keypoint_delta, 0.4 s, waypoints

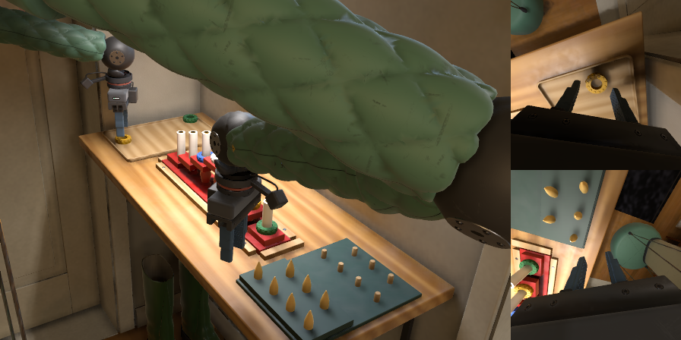R -9 578 804, -1 100 0, -43 -1 -90, 35. L -333 636 1423, 0 100 0, -6 0 100, 56. Base. Camera 684, 2 47 88, 100 -5 0

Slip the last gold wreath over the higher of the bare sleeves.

R501500500499500500499500500 L499505502500500499500500499 B500500500
